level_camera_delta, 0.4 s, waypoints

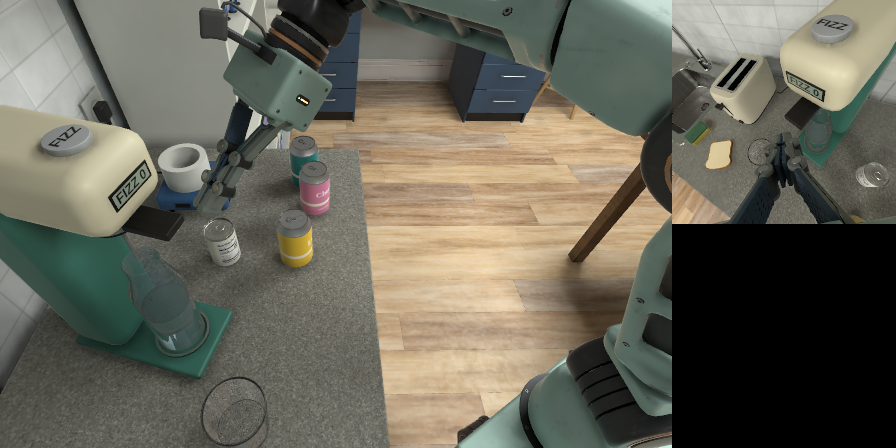R -138 313 320, -52 74 -42, -63 -1 78, 0. Camera 693, 2 74 67, 100 -2 0

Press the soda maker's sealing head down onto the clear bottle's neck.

R461477491497500502500
